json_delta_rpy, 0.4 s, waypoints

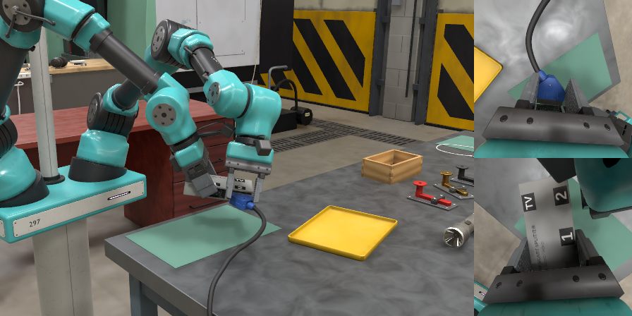R 668 -19 99, 32 32 -89, 66 -75 -4, 70. L 780 -34 103, 11 -38 -92, -76 -63 17, 46. Camera 1441 -842 487, -62 74 -28, 76 64 1

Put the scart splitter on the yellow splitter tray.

{"right": {"position": {"x": 4.8, "y": 0.4, "z": 3.1}, "rotation": {"roll": -2.0, "pitch": -0.5, "yaw": -1.5}, "grip": 0.64}, "left": {"position": {"x": -2.1, "y": -0.1, "z": 0.0}, "rotation": {"roll": 0.0, "pitch": -0.1, "yaw": 0.3}, "grip": 0.38}}
